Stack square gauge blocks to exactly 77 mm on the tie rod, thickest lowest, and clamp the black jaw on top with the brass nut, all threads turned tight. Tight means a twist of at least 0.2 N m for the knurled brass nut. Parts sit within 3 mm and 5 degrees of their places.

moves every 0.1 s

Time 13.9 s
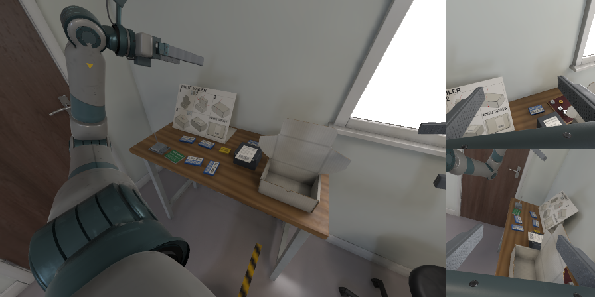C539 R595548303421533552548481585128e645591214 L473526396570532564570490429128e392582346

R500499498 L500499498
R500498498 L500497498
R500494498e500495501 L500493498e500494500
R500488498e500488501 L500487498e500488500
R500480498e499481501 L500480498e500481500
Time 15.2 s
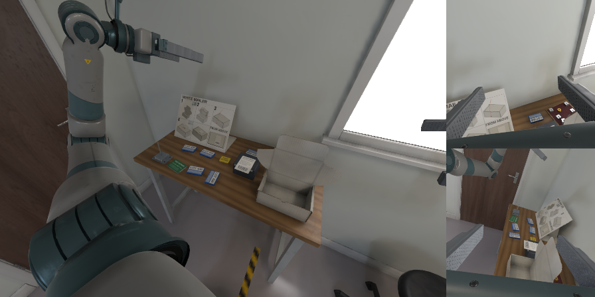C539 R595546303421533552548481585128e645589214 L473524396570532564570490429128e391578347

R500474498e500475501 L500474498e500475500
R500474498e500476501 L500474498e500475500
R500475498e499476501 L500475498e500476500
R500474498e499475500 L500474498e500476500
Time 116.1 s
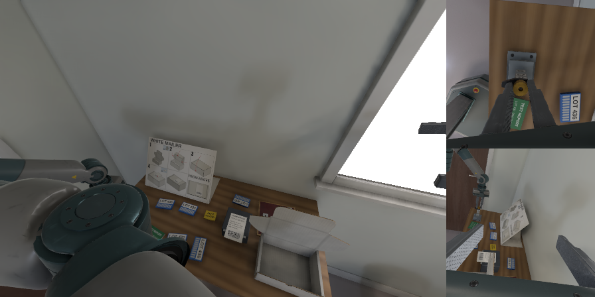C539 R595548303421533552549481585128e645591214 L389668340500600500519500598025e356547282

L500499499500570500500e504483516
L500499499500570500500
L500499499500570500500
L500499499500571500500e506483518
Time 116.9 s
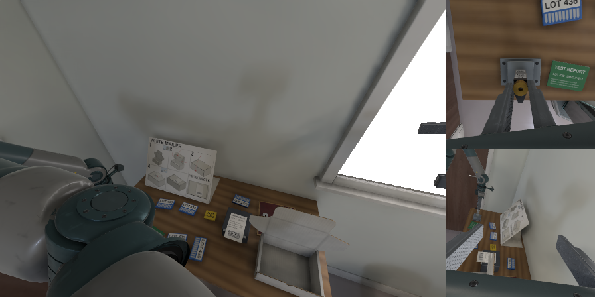C539 R595548303421533552548481585128e645591214 L389668340501600500597500474025e359535293

L500499499500570500500
L500499499500570500500e509486519
L500499499500570500500
L501499499501571500500
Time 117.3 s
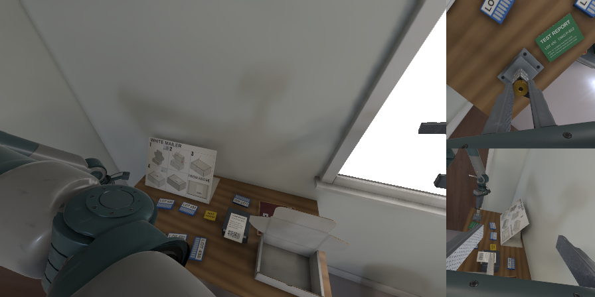C539 R595548303421533552548481585128e645591214 L389668340500600500547500412025e362530299

L501499499501571500500e510488519
L501499499501571500500
L501499499500571500500e510489518
L501499499500571500500
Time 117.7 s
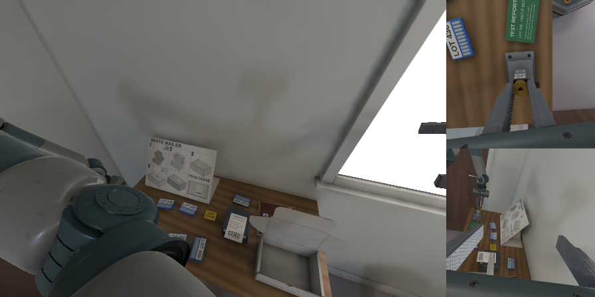C539 R595548303421533552548481585128e645591214 L389668340501600500466500406025e366526306

L501499499500570500500
L501499498500570500500
L500499498500570500500
L500499498501571500500e514490521
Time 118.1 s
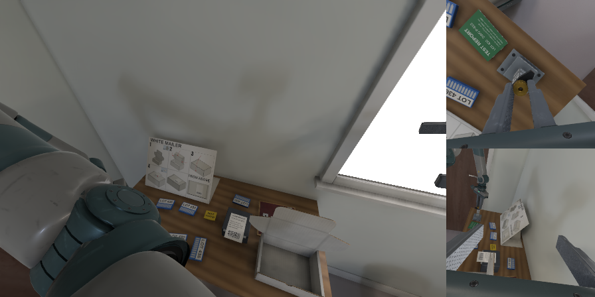C539 R595547303421533552549481585128e645591214 L389668340501600500408500460025e370522313

L500499498501571500500
L500499498500567500500
L500499498500548500500
L500498498500525501510
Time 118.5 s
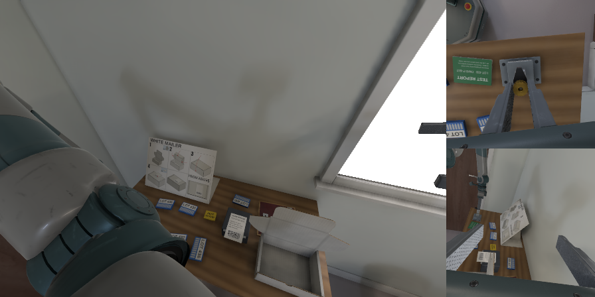C539 R595548303421533552549481585128e645591214 L389668340501600500404501529025e376519320

hold
hold
L500499498500500500500
L500500499500496500500
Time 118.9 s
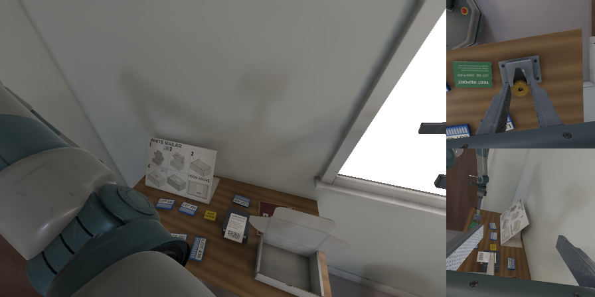C539 R595548303421533552548481585128e645591214 L389668340500600500405500532035e376519320

L500500499500477500500
L500499499500455500500e487508483
L500499498500438500500
L500499498500432499500
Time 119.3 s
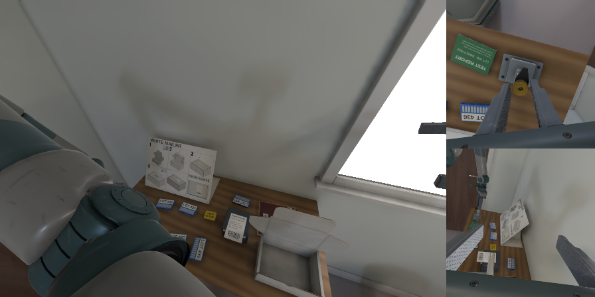C539 R595548303421533552548481585128e645591214 L389668340500600500402500482035e373520316

L500499498500430499500e484512477
L500499499500430500500
L501499499500429500500
L501499499500430500500
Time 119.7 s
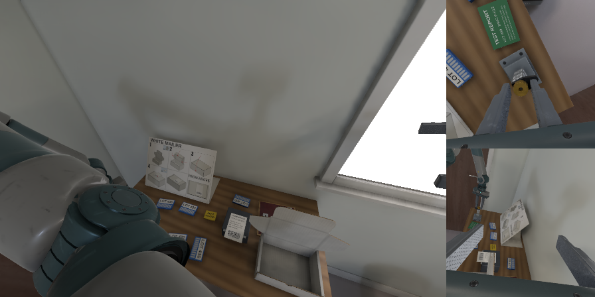C539 R595548303421533552548481585128e645591214 L389668340500600500446500416035e368524309

L500499498500429500500e488513480
L500499498500430500500
L500499498500429500500
L500499498500430500500e489514481
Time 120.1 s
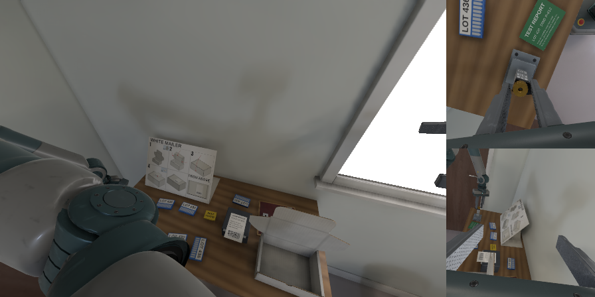C539 R595547303421533552548481585128e645591214 L389668340500600500525500403035e364528302

L500499499500430500500
L500499499500430500500
L500499499500429500500e491515482
L500499499500429500500
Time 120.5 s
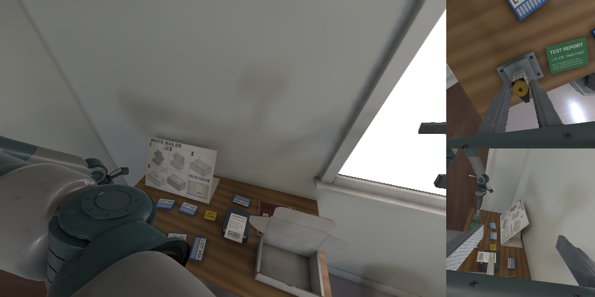C539 R595548303421533552548481585128e645591214 L389668340500600500588500453035e361533296

L500499499500429500500
L500499498500430500500e492517482
L500499499500430500500
L500499499500430500500
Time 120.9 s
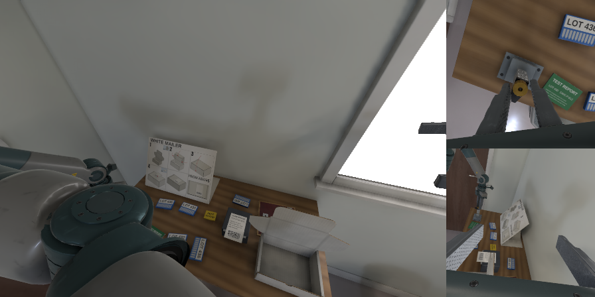C539 R595548303421533552548481585128e645591214 L389668340501600500595499532035e358539290

L500499499500430500500e494519483
L500499499500430500500
L500499499500429500500e495522483
L500499498500429500500
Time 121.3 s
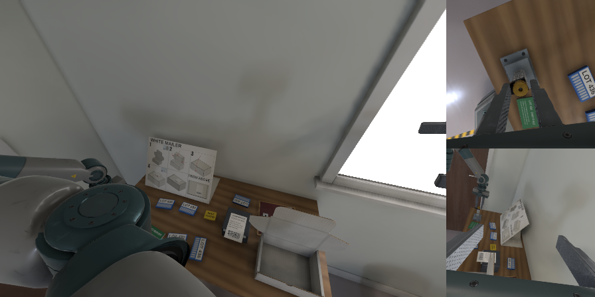C539 R595547303421533552548481585128e645591214 L389668340501600500541499591035e356545284

L500499498500429500500e496521484
L500499498500430500500
L500499499499430500500e497524485
L500499499499434500500
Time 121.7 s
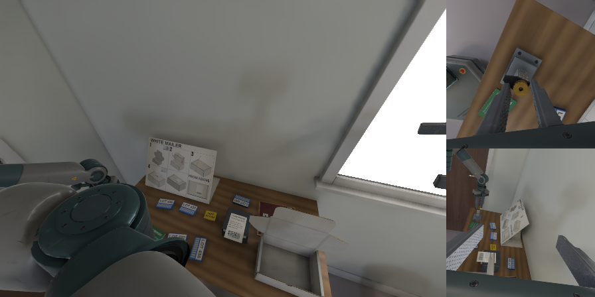C539 R595548303421533552548481585128e645591214 L389668340501600501471500596035e355552278

L500499499499452500500
L500499499500474500500
hold
L500499498
